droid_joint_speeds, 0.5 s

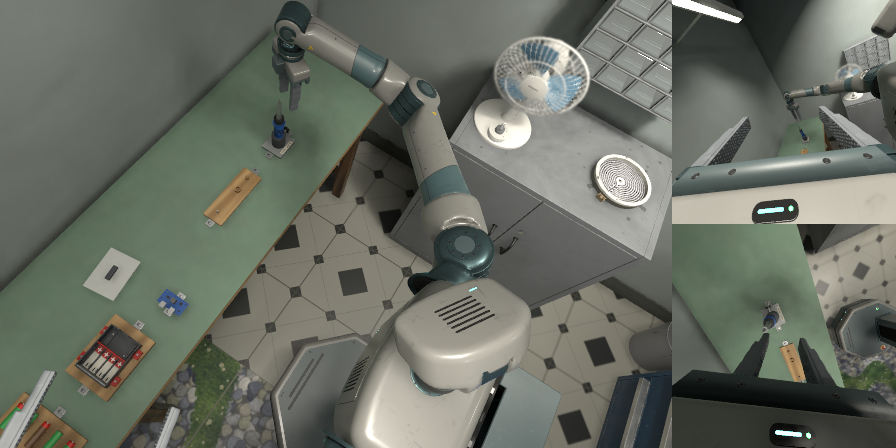R joints 71 55 -52 77 -107 108 137, 657 -517 1105, 2 -1 -100, -86 51 -2, 55. L joints 49 66 14 126 -47 64 -22, 383 259 1531, 30 -95 -7, -91 -26 -32, 128. Torso joints 821. Base. Camera 218 177 2094, 11 -40 -91, -84 -53 13

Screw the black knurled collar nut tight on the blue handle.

[0.06, 0.07, -0.14, 0.11, 0.10, -0.06, 0.09, 0.57, -0.01, 0.00, 0.00, 0.00, 0.00, 0.00, 0.00, 0.00, 0.001, 0.000, 0.000, 0.000]
